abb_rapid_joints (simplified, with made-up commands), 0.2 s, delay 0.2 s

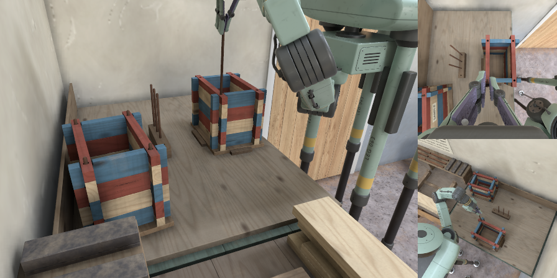R joints -45 114 34 105 -138 -105 -1, 481 -154 1231, 1 -41 -91, -100 0 -1, 7. Torso joints 617. Base. Camera 843 673 1340, -32 -82 -47, -93 36 1
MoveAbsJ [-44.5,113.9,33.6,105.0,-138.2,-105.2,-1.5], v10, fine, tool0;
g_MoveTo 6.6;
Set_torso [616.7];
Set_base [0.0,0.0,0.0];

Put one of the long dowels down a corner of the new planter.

MoveAbsJ [-47.1,106.8,37.2,116.9,-134.9,-99.6,-2.3], v300, fine, tool0;
g_MoveTo 0.4;
Set_base [0.1,0.0,0.0];
